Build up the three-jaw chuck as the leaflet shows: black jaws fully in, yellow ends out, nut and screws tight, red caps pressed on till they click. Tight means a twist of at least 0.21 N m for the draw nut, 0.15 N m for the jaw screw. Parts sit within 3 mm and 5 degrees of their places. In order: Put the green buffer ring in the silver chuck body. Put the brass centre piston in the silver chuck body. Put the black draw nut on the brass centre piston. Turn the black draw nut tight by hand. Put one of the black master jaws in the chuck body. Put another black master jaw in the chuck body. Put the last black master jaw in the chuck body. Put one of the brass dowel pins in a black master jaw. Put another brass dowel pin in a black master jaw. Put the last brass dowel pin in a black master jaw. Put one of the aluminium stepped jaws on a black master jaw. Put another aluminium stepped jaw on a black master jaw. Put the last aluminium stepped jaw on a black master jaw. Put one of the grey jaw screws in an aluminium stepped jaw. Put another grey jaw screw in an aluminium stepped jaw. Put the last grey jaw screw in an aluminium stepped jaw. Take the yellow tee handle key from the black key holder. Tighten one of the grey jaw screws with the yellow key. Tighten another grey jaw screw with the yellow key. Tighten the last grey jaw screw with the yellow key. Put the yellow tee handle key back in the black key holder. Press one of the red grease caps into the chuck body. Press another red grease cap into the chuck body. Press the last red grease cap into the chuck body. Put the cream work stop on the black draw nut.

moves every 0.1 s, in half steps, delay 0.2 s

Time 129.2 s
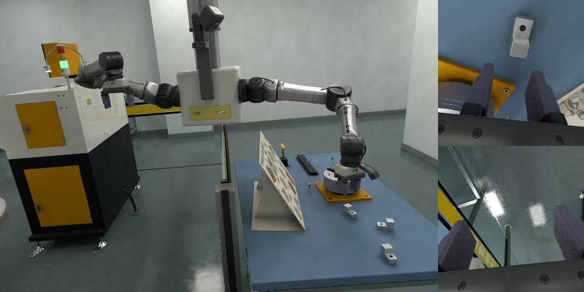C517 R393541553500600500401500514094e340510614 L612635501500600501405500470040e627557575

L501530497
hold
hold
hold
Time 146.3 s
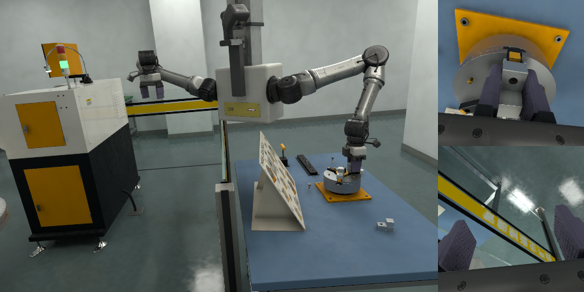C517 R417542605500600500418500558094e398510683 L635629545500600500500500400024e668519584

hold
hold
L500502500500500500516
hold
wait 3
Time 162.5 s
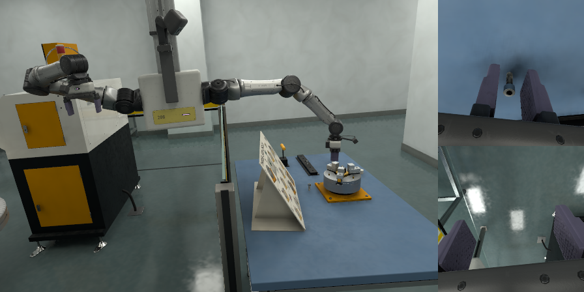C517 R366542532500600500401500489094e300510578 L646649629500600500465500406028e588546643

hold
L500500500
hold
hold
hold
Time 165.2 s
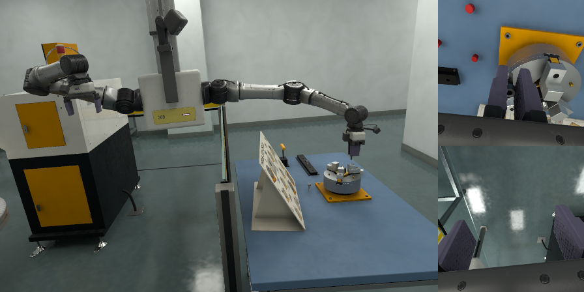C517 R366542532500600500401500489094e300510578 L641618559499600500495500400012e589551620

L498506457
L499522478
L498520492500498498500
hold
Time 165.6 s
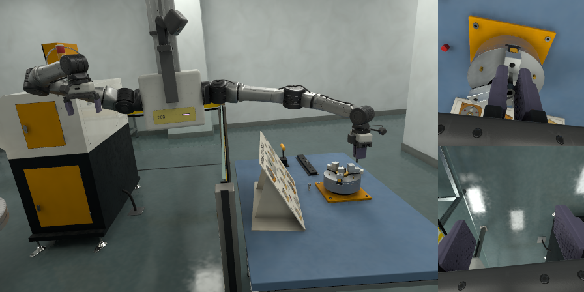C517 R366541532500600500401500488094e300510578 L640617545499600500500500400012e585555603

L502500501500500500500
hold
hold
hold
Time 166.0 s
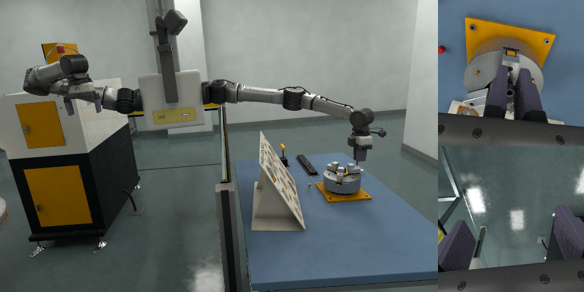C517 R366542532500600500401500489094e300510578 L641618545500600500501500400012e585556603

L498504500
L498508500
L498510500
L500512498
L500512498
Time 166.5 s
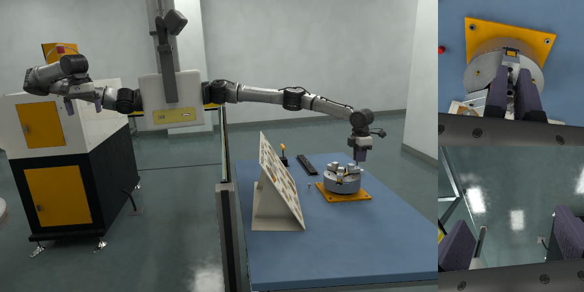C517 R366542532500600500401500489094e300510578 L640619545500600500501500400012e585556603

L500512500
L500510502
L500510500
L500512500
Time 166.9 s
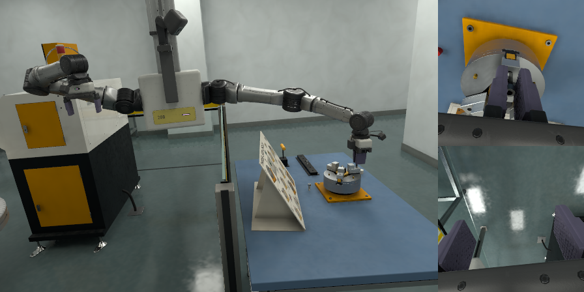C517 R366542532500600500401500489094e300510578 L640622545500600500501500400012e584558602

L500512500
L500512500
L500510500
L500512500
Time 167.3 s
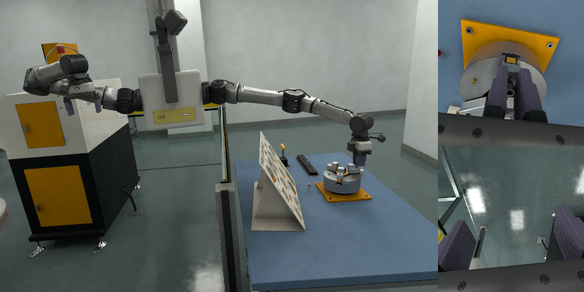C517 R366542532500600500401500489094e300510578 L640624545500600500501500400012e584559601

L498510500
hold
hold
hold
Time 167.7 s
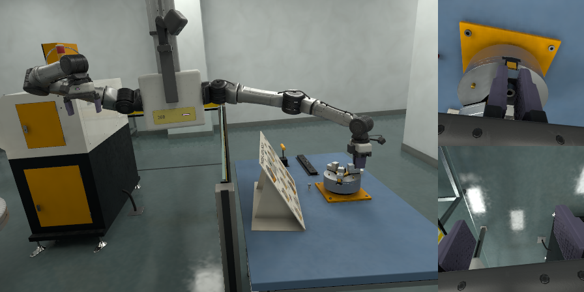C517 R366542532500600500401500489094e300510578 L640626545500600500501500400012e584560601

L498502499500500500517
hold
hold
hold
hold
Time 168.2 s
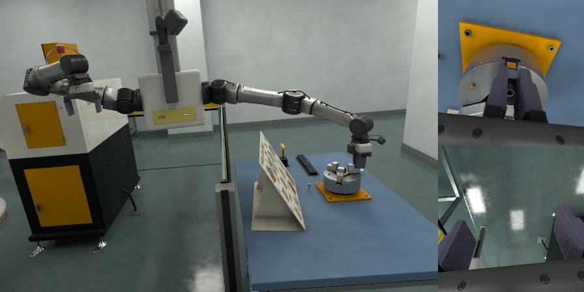C517 R366542532500600500401500489094e300510578 L640626545500600500501500400012e583560601

hold
hold
hold
hold
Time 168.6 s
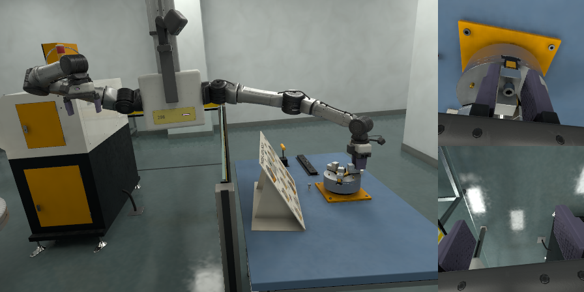C517 R366542532500600500401500489094e300510578 L640627545500600500501500400029e583560600

hold
L498476500
L496454501500502500500
L482450504500508500500
L459462508500516500500
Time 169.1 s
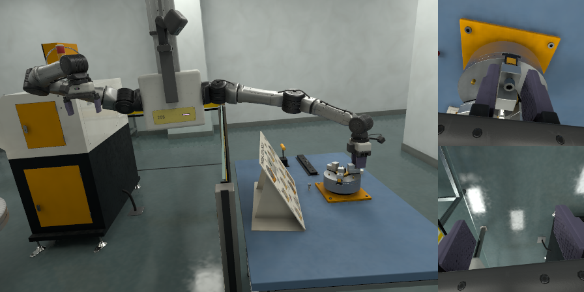C517 R366541532500600500401500489094e300510578 L639622545500600500500500400029e585557603

L431480514500528500500
L410494519500536502500
L394502521500542502500
L386504521500544502500
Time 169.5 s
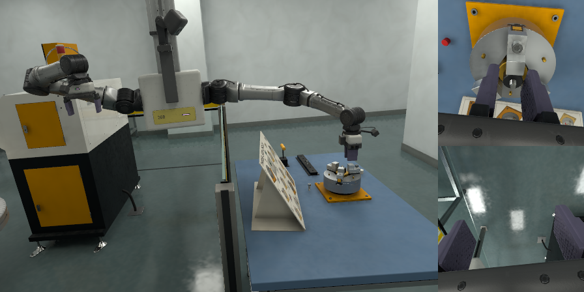C517 R366542532500600500401500489094e300510578 L627617548500600500482500402029e588552618

L382506522500546502500
L384510521500546502500
L396534521500542502500
L413560516500534502500
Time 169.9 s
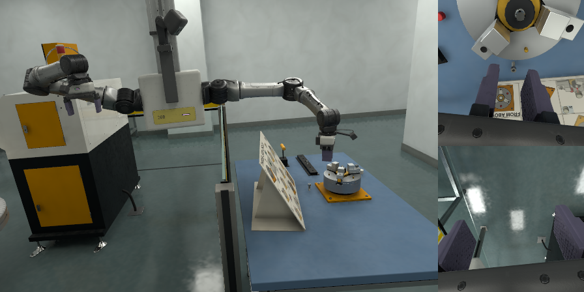C517 R366542532500600500401500489094e300510578 L605617552500600500455500411029e589548627

L443586509500522502500
L468598505500512502500
L488586503
L498562500500502500500
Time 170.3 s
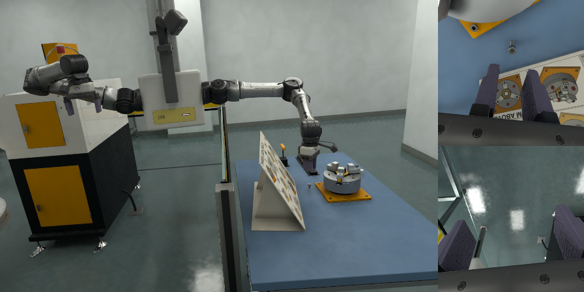C517 R366542532500600500401500489094e300510578 L590631555500600500437500423029e589549629

L502532500
hold
hold
hold
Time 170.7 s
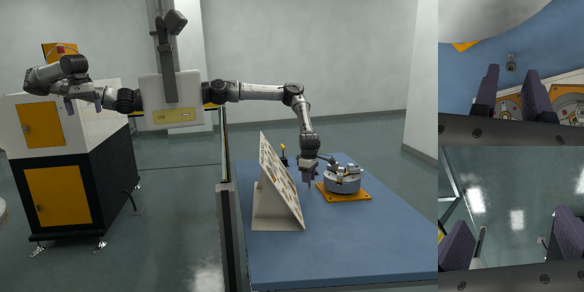C517 R366541532500600500401500489094e300510578 L589642555500600501436500424029e589554625

hold
L508510492e500500490
L515522486e498504476
L513530487e497512478
L507530494
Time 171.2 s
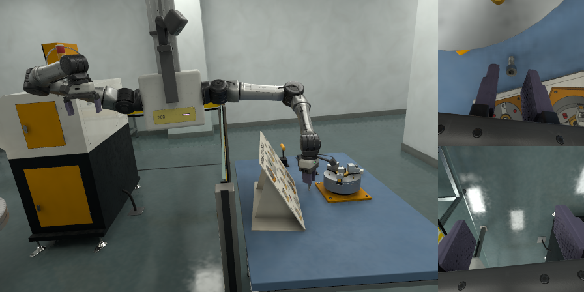C517 R366542532500600500401500489094e300510578 L590644554500600500436500423029e589554624

L502522501
hold
hold
hold
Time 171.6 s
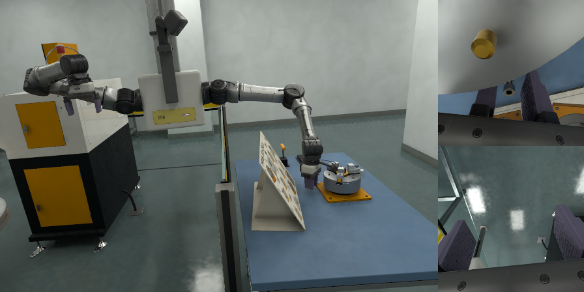C517 R366541532500600500401500489094e300510578 L592649553500600501436500423029e588556620

L500500500500500500471
hold
hold
hold
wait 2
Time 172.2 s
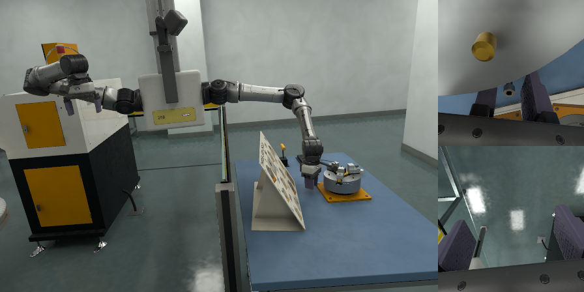C517 R366542532500600500401500489094e300510578 L592649553500600500436500423025e588556620

hold
hold
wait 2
L500472500
L500444500500502500500
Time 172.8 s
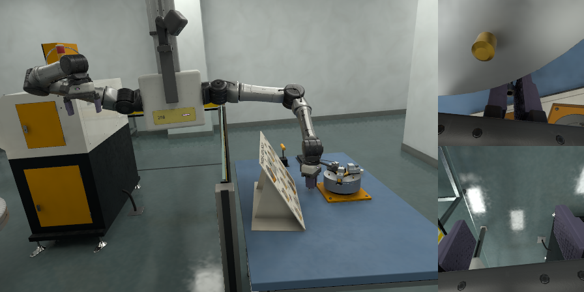C517 R366542532500600500401500489094e300510578 L592649553500600501436500423012e588556620

L510418491500516500500
L518408481500532500500
L530418468500552500500
L538436460500568500500
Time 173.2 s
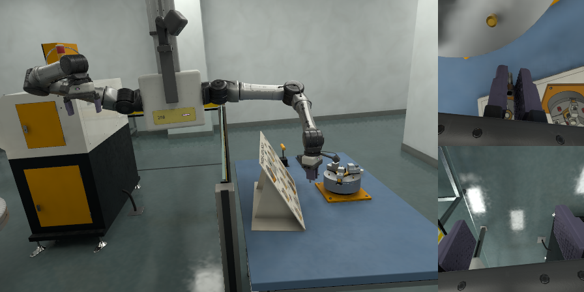C517 R366542532500600500401500489094e300510578 L593633551500600500427500432012e589552624

L541446455500576500500
L543446455500578500500
L543446455500578500500
L543446455500578500500
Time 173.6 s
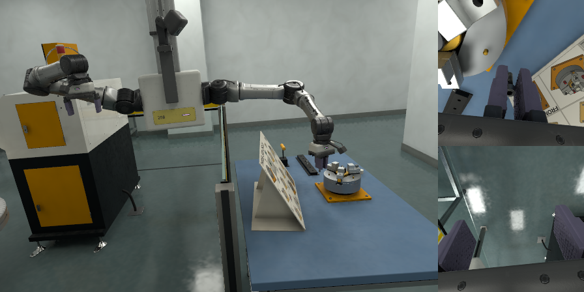C517 R366542532500600500401500489094e300510578 L602621542500600500402500478012e589551619

L541450457500576498500
L538458460500570498500e492496457
L530488468500556498500e492498459
L521522476500540500500
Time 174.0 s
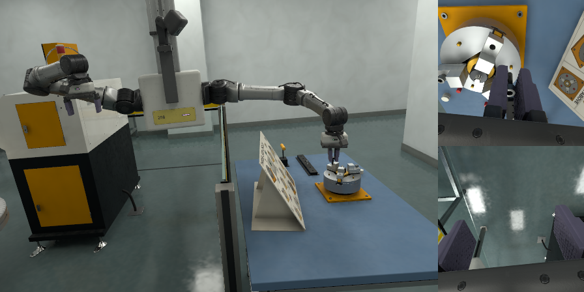C517 R366541532500600500401500488094e300510578 L611610533500600500405500532012e587552610

L512544489500524500500
L505548497
L502532500
hold
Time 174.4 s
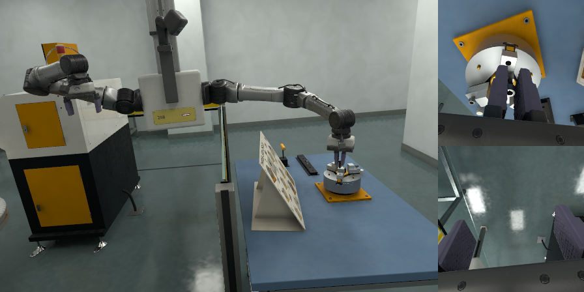C517 R366541532500600500401500489094e300510578 L614616530499600500413499550012e586553605

hold
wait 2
L500504502
L500508502
L500510502
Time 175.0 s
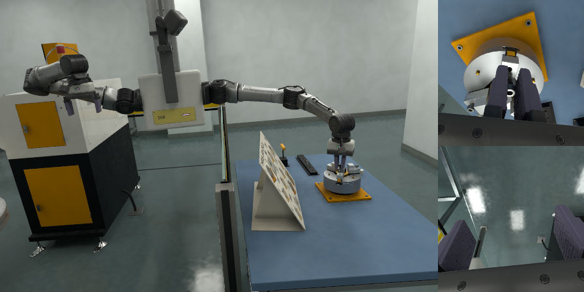C517 R366542532500600500401500489094e300510578 L614618530500600500413500550012e585555604

L500512500
L500512500
L500512500
L500510500
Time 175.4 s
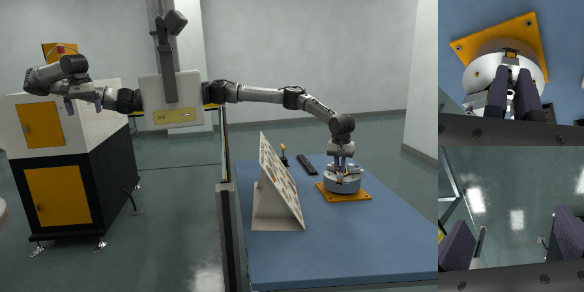C517 R366542532500600500401500489094e300510578 L614621530500600500413500550012e585556604

L500510500
L502512500
L502512500
L500512500
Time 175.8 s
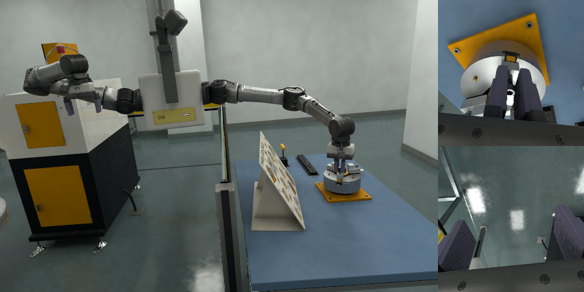C517 R366542532500600500401500489094e300510578 L614623530500600500413500550012e585556604

L498512500
L498512500
L500510500
hold
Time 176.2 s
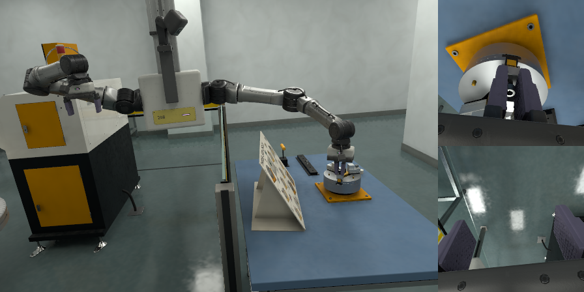C517 R366542532500600500401500489094e300510578 L614625530500600500413500550012e585557603

hold
L500502500500500498517
hold
L500502500500500500500
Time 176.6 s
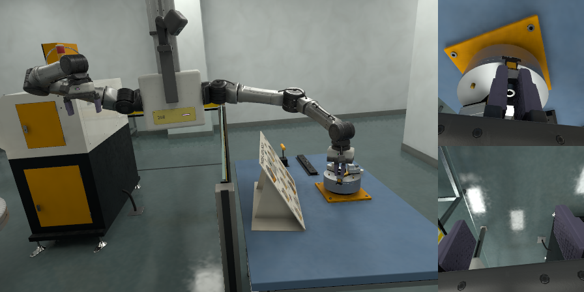C517 R366542532500600500401500489094e300510578 L614626530500600500413500550012e585558603

hold
hold
hold
hold
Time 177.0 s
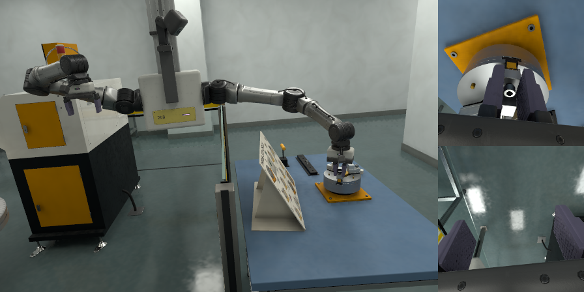C517 R366542532500600500401500489094e300510578 L614627530500600500413500550023e585558603

hold
L500474500
L499448502
L495436515500496500500
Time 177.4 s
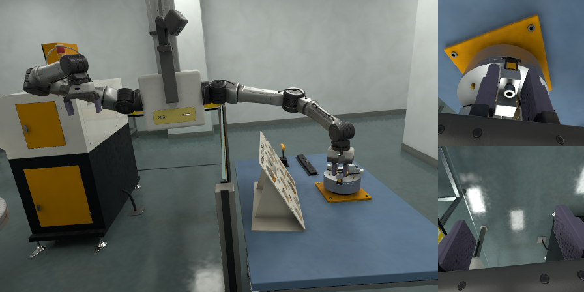C517 R366542532500600500401500489094e300510578 L614626530500600500413500550029e585558603

L491444533500490500500
L482470556500484500500
L475500576500480500500
L469522594500476502500
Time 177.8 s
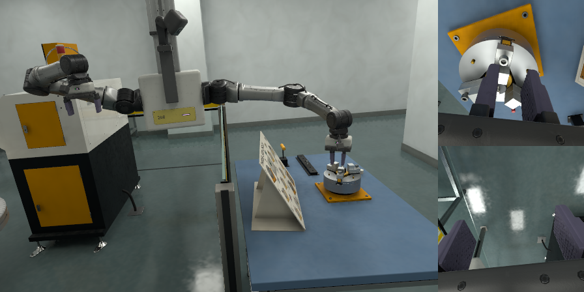C517 R366542532500600500401500489094e300510578 L612614537501600500410501544029e588552613

L466530607500472502500
L467532613500470502500
L472532616500470502500
L478532616500468502500
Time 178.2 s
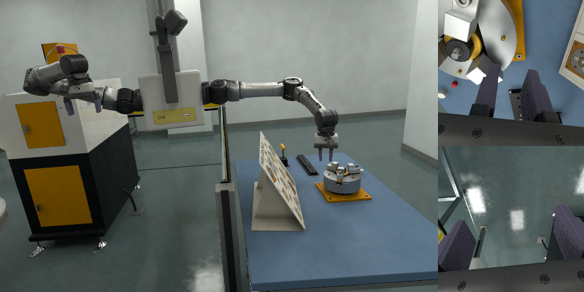C517 R366542532500600500401500489094e300510578 L605619558500600500403500526029e589546633

L483534617500468500500e487464583
L491532617500470500500e483468576
L497532616500470502500e481470568
L505532616500470502500
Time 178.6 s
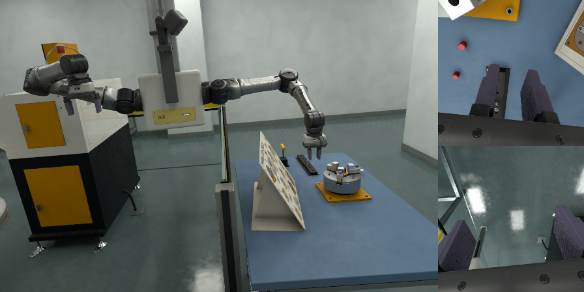C517 R366541532500600500401500489094e300510578 L601625579501600500400501506029e587539647

L513530614500470500500
L517530615502470500500
L520530612500470502500
L519526596500474500500e482488537
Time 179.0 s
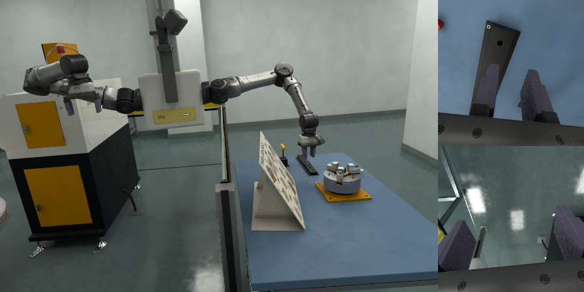C517 R366542532500600500401500489094e300510578 L603633607500600500402500481029e582531663

L514522575500482500500
L509528545500490500500
L505532521500494500500
L501522506
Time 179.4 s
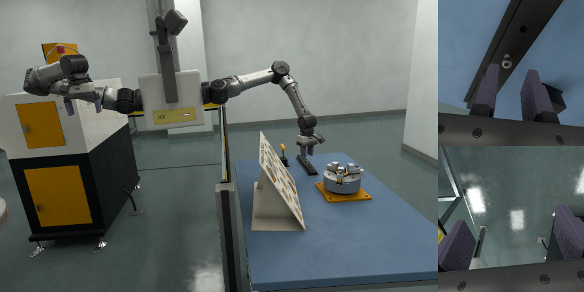C517 R366542532500600500401500489094e300510578 L606637623500600500405500467029e580529668

hold
hold
hold
hold
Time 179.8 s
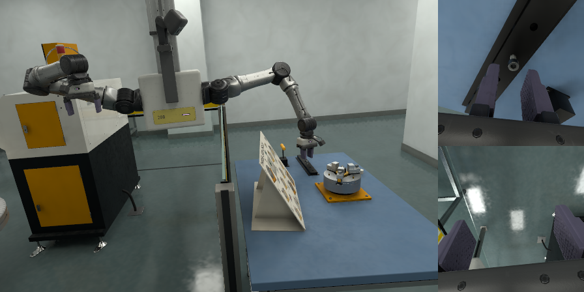C517 R366542532500600500401500489094e300510578 L607641624500600500406500466029e580530667

hold
L498514500
L496528499
L498532499
L500526500502498500500
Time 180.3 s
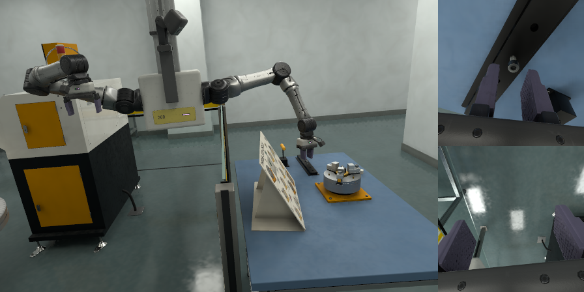C517 R366542532500600500401500489094e300510578 L606644624500600500406500466029e581532665

L500516500
L500506500500500500500
L500500500
hold
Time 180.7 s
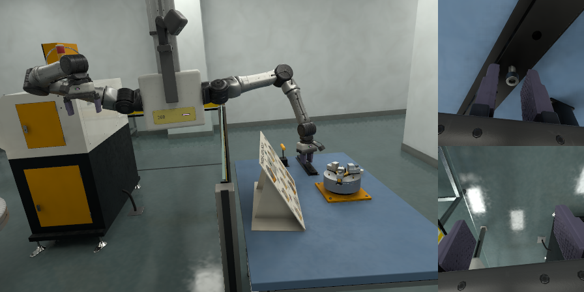C517 R366542532500600500401500489094e300510578 L606648624500600501406500465029e583534662

hold
hold
L500500500500500500471
hold
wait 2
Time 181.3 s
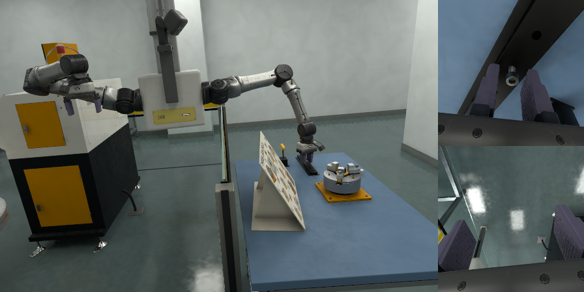C517 R366542532500600500401500489094e300510578 L606648624500600500406500465029e583534663

hold
hold
hold
hold
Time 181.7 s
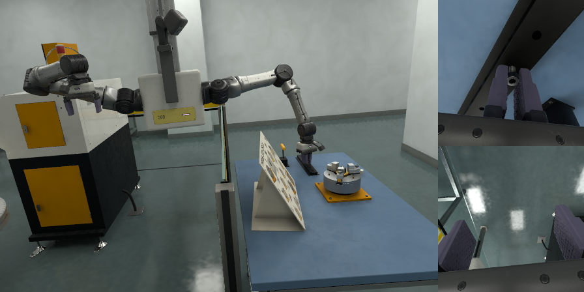C517 R366542532500600500401500489094e300510578 L606648624500600500406500465012e583534663

L500470500
L500440498
L501416487500498500500
L503410469e478472536
L508424438500496500500
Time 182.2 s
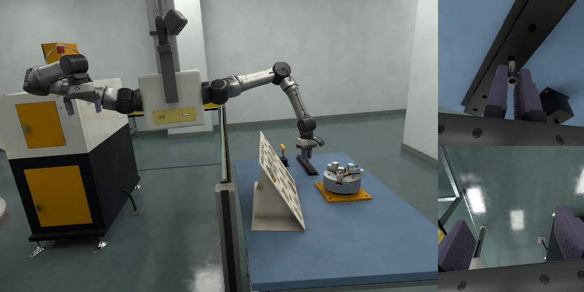C517 R366542532500600500401500489094e300510578 L606639624500600500406500465012e581530666

L510446413500492500500
L513462390500490502500
L515470379500492500500
L515474373500492500500
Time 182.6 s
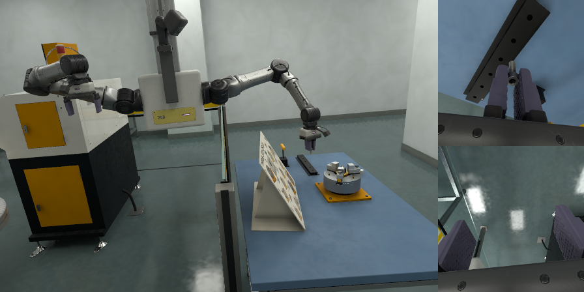C517 R366542532500600500401500489094e300510578 L608625610500600501408500461012e579527668

L514474375500490500500
L515474373498490500500
L514474377500490498500
L512478396500492498500
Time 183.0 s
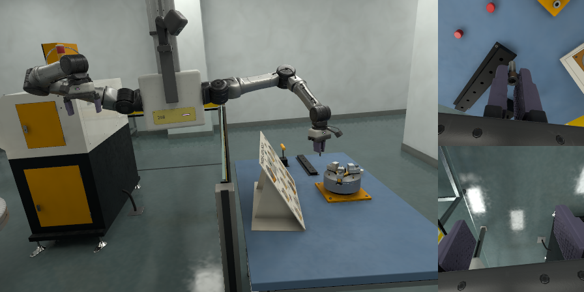C517 R366542532500600500401500489094e300510578 L611619583499600501411500455012e586535653

L509486418500494498500
L506506449500496500500
L504522474500498500500
L502520491
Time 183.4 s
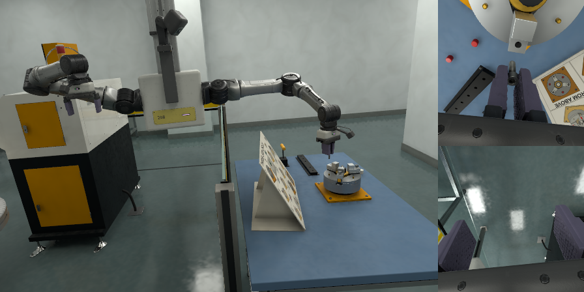C517 R366542532500600500401500489094e300510578 L613615563500600501413500450012e589543637

hold
hold
hold
L498502500
L498506500
